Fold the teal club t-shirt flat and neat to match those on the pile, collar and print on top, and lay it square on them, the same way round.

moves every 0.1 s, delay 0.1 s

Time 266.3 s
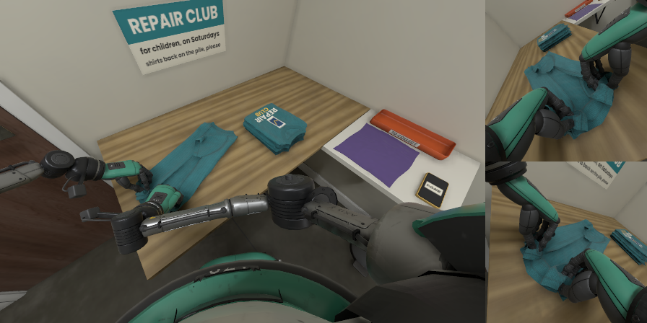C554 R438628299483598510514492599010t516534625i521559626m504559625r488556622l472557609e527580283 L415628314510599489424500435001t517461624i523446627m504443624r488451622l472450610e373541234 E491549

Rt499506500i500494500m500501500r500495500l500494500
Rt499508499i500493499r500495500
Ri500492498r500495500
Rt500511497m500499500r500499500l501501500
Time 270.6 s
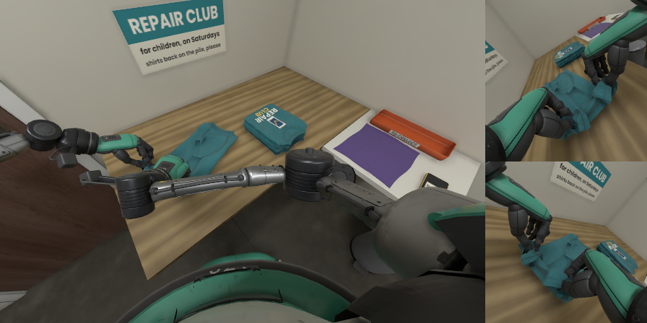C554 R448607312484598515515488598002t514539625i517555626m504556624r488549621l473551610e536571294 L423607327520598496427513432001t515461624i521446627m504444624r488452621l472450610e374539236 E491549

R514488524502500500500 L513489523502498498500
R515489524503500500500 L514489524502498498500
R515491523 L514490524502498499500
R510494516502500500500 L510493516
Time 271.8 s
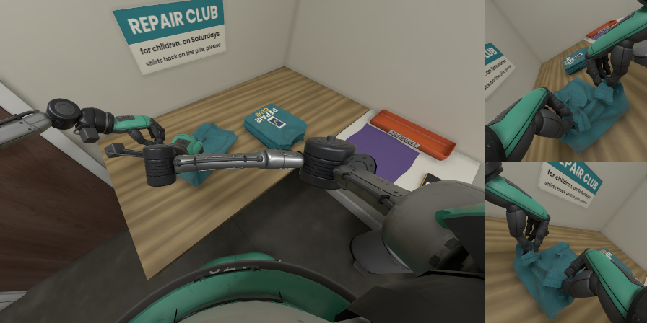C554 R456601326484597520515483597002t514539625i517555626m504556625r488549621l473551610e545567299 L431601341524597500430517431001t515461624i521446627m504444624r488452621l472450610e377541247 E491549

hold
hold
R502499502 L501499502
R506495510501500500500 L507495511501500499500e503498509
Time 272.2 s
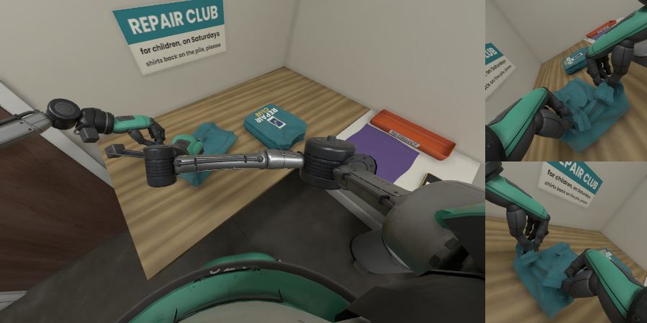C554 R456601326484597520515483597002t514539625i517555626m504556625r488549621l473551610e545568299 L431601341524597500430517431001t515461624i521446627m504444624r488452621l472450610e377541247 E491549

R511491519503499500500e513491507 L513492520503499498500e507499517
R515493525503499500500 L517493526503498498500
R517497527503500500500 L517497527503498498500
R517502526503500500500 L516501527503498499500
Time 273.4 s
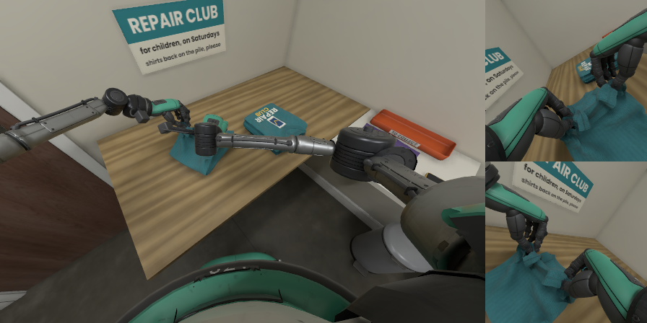C554 R473604353483594530515472595002t514540625i516556626m504556625r488549621l473551610e562563301 L449604369529595512436529428001t515461624i521446627m504443624r488452621l472450610e392547268 E491549

R512510519503500500500 L511510519504498499500
R511512517503500501500 L511512518503497498500
R511513516503500501500 L510513516503498499500
R509513514503500501500 L509512515503498499500
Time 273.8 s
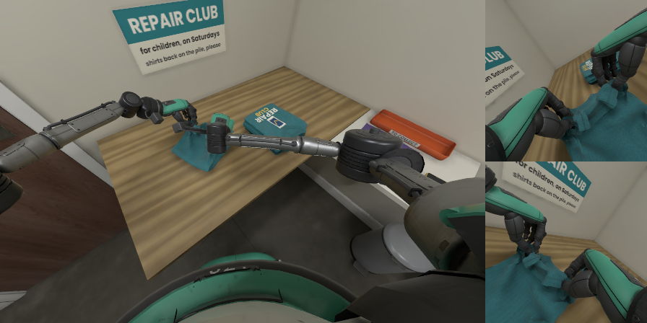C554 R477609361482592534515468594002t514540625i516556626m504556625r488549621l473551610e565564301 L453609376531594517439533427001t515460624i521446627m504443625r488452621l472450610e399552273 E491549

R509513513503500500500 L508512513503498499500
R508512512503500500500 L507512512503498499500
R507511511 L507511511
R506511509 L506511510502499500500
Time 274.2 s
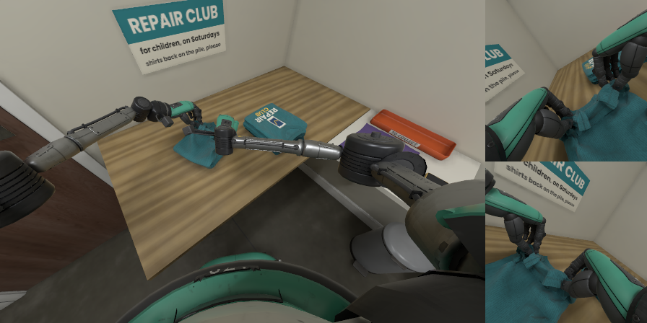C554 R481614366482591537515465592002t514540625i516556626m504556625r488549621l473551610e566565299 L457614381531593521441536428001t515460624i521446627m504443625r488452621l472450610e405556276 E491549

R506511508501500500500e500500500 L505510509502499500500
R505510506 L504510507502498500500
R504507505501501500500 L504507506
R502505503 L502505503
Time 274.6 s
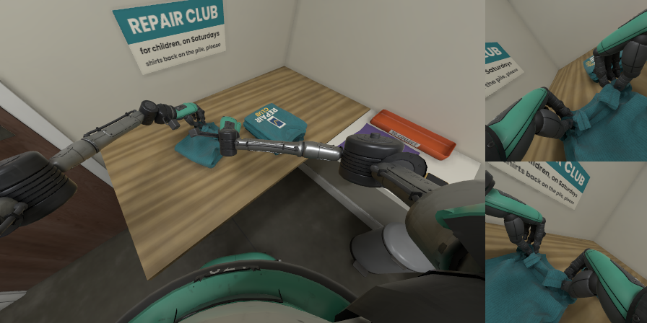C554 R483618369482591538515464592002t514540625i516556626m504556625r488549621l473551610e567566299 L459618385531592523443538427001t515460624i521446627m504443625r488452621l472450610e411559279 E491549

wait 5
R500499500
hold
hold
R500499499
hold
hold
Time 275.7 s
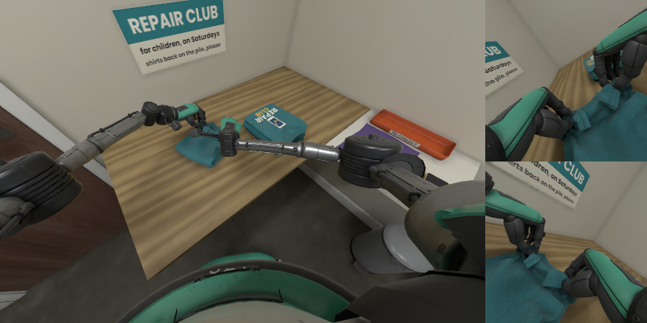C554 R483619370482590539515464592002t514540625i516556626m504556625r488549621l473551610e566566299 L459619385531592523443538427001t515460624i521446627m504443625r488452621l472450610e413560279 E491549

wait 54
R500500501t505529486i503481492m500495497r500502501l499501500 L500500501t503474488i498520492m500504498r499498501l500499500
R501500501t503511495i504494498m500505500r499512502l498509501 L501501501t501491496i500503499m500495500r499488502l498489501
R501501501t502487499i504513499m500512500r499522501l498519501 L501501501t500513500i500485499m500488500r499477502l499476501
R502501501t501477500i503518500m500516501r500525501l499524500 L501501501t500524501i499479499m500483501r500476500l501475500
R501501501t500473500i501517499m500514501r501515499l501518499 L501500501t500527501i499480499m500486501r501485499
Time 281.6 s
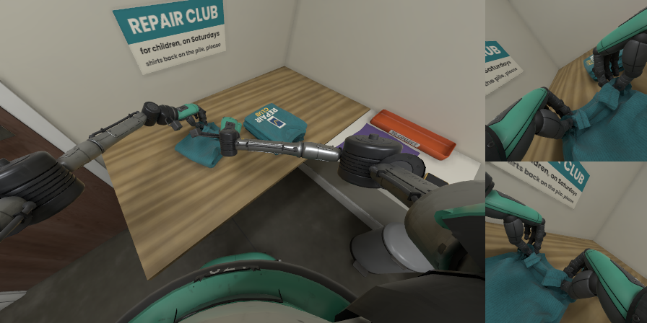C554 R483619370482591539515464592006t515539624i520559626m504562625r487560623l471560611e566566299 L459619386531592523443538427005t515461623i522443627m504438625r487440623l470438611e414560279 E491549

R501501502t499485500i501512499m500510500r501509499l502510499 L502501501t500515500i500488499m500491500r501492498l502492499
Rt500495500l502505499 L501501502t500504500i500496499r500496499
R501501501i500502500 L501501502l500498499
R501500501t500501500
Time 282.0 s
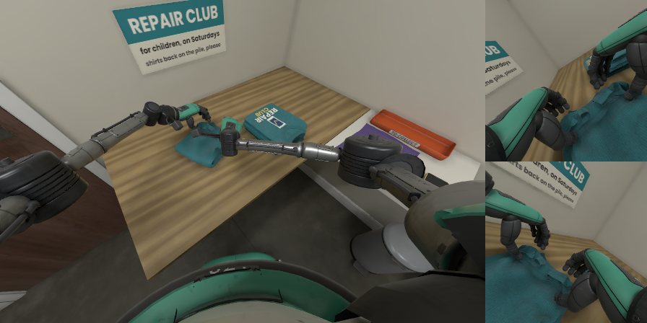C554 R484620371482591539516464592047t515515624i521577625m504577625r488577622l472579610e566567299 L460620386531592523443538427046t515485624i521423625m504423625r487424622l473421610e415560280 E491549

L501500501
R501499502 L501499501
L501499502
R501499502 L501499502
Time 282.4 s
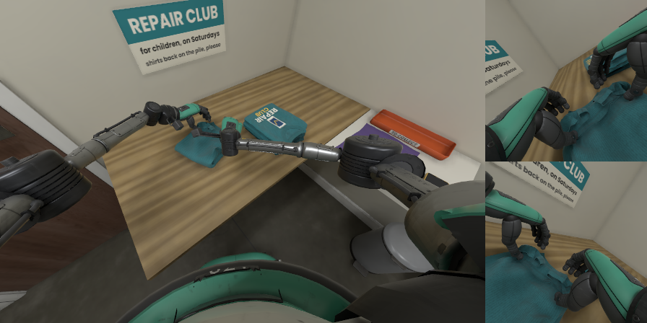C554 R484620371482591539515464592046t515516624i521577626m504577625r488578622l473580609e566567299 L460620387531592523443538427046t515484625i521423625m504423625r487423622l472420609e416560281 E491549

R501499501
L501500501
R501499501 L501499501
R501496502 L502495502
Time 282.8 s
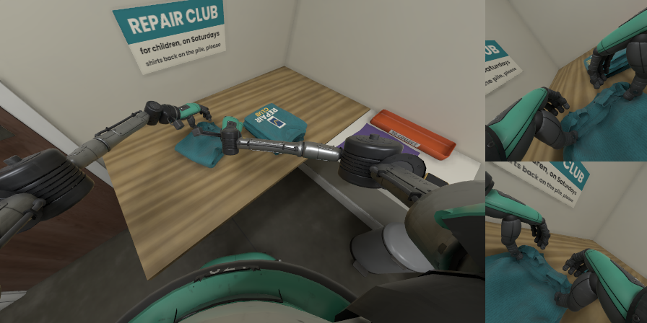C554 R484620372482591539515464592046t515516624i521577626m504577625r488578622l473580609e567566299 L460620387531592523443538427046t515484625i521423625m504423625r487423622l472420609e417560281 E491549

R502492503 L502491502
R502488502 L502488502e496491503
R502486501 L501487501
R501485500 L501485501
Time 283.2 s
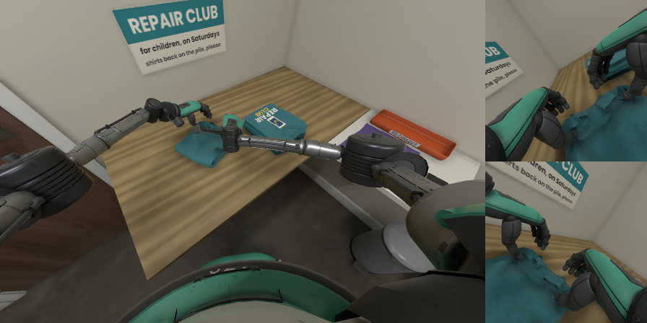C554 R485617373482590539516464592046t515516624i521577626m504577625r488578622l473580609e567565299 L461617388531592523443538427046t515484625i521423625m504423625r487423622l472420609e417559282 E491549

R500484500 L500484500
R499483499e503492504 L499483498
R498483497e503491504 L498483496
R497483495 L497483495
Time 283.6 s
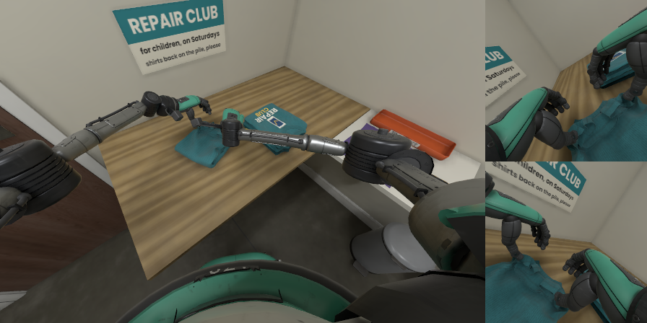C554 R485611373482590539516464592046t515516624i521577626m504577625r488578622l473580609e569563300 L461611388531592524443538427046t515484625i521423625m504423625r487423622l472420609e413555282 E491549

R497484494 L497484494
R496485493 L496485493
R496487493 L496487493
R497491495 L497492495
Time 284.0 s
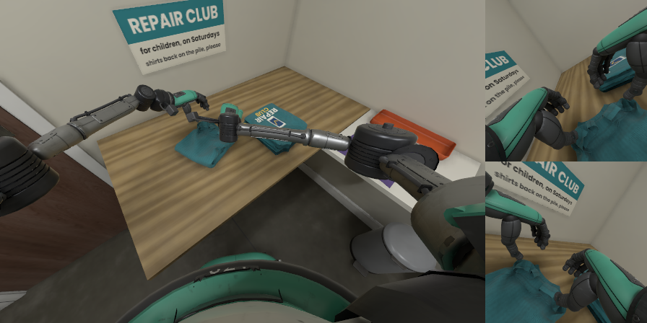C554 R484604371482590539516464592046t515516624i521577626m504577625r488578622l473580609e569561301 L460605386531592524443538427046t515484625i521423625m504423625r487423622l472420609e408552280 E491549

L499496498
R500500500
hold
hold
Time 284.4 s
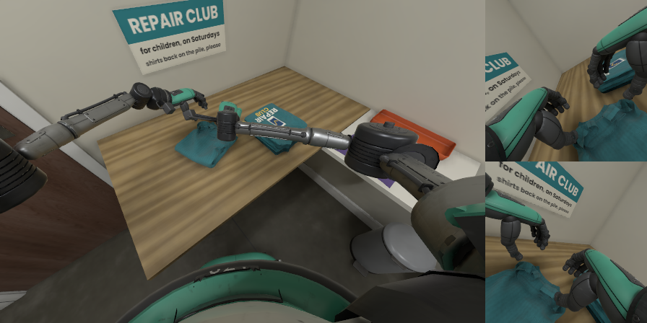C554 R483602370482591539516464592046t515516624i521577626m504577625r488578622l473580609e569560301 L459603385531592524443538427046t515484625i521423625m504423625r487423622l472420609e405551279 E491549

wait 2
R499499499 L500500499 B501499500
R498499498 L498500498 B501498500
R496500497 L496500497 B502496500
R495500495 L495499495 B503495500
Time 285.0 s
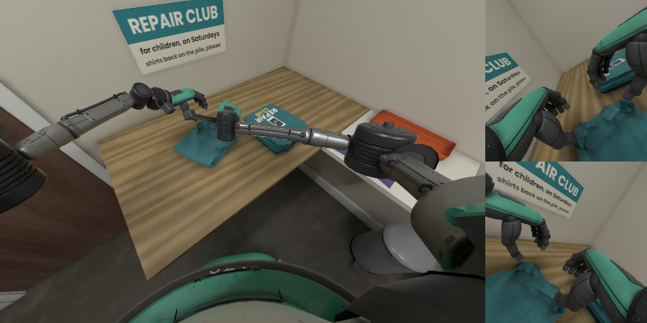C554 R483602370482591539515464592046t515516624i521577626m504577625r488578622l473580609e569561302 L459603385531592524443538427046t515484625i521423625m504423625r487423622l472420609e405551279 E491549

R494500493 L494499493 B505493500
R493500493 L493500493 B506491500
R492501492 L492500492 B507490500
R491500491 L491500491 B508489500
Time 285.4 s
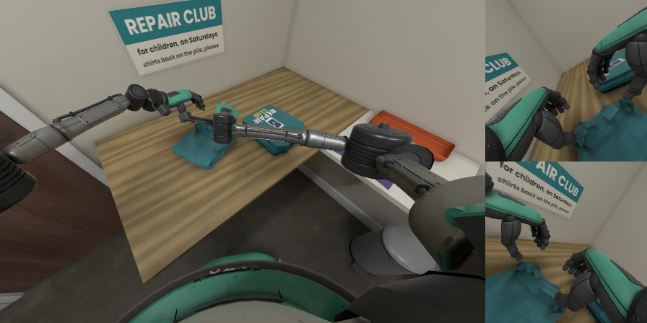C554 R480602367483590539516464592046t515516624i521577626m504577625r488578622l473580609e567561302 L456603383531592524443538427046t515484625i521423625m504423625r487423622l472420609e402551276 E491549

R490500490 L489500490 B508488500
R488499489e492500502 L488500489e488496491 B509487499
R487500488e491500502 L488500488 B509486499
R488499488e490501501 L488499488 B510486500
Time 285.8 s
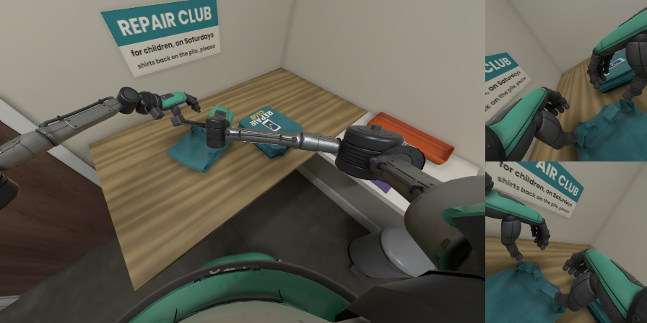C554 R476602363482591539515464592046t515516624i521577626m504577625r488578622l473580609e564562302 L452603379531592524443538427046t515484625i521423625m504423625r487423622l472420609e398550273 E491549

R487500489e490502500 L487500488 B509485500
R487499488 L487499488 B510486500
R487500488 L487500487 B510485500
R487500487 L487500488 B510486500
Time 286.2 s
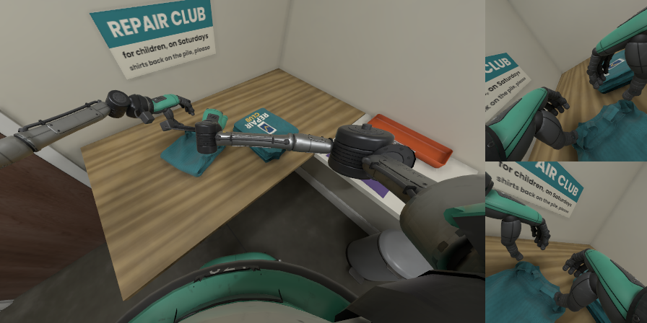C554 R471602359482590539516464592046t515516624i521577626m504577625r488578622l473580609e560562302 L447602374531592524443538427046t515484625i521423625m504423625r487423622l472420609e392549268 E491549

R488501489 L488500488 B509486500
R488500489 L489500489 B509487499
R489499489 L489499489 B508487500
R489499490 L490500490 B508488500
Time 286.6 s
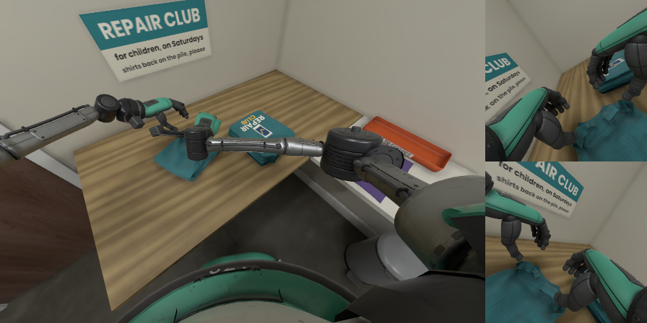C554 R466602354482590539516464592046t515516624i521577626m504577625r488578622l473580609e556564301 L442602369531592524443538427046t515484625i521423625m504423625r487423622l472420609e388549263 E491549

R491500491 L491500491 B507490500
R492499492 L492499492 B506491499
R493500494 L492500494 B505492500
R494499494 L494499494 B504493500
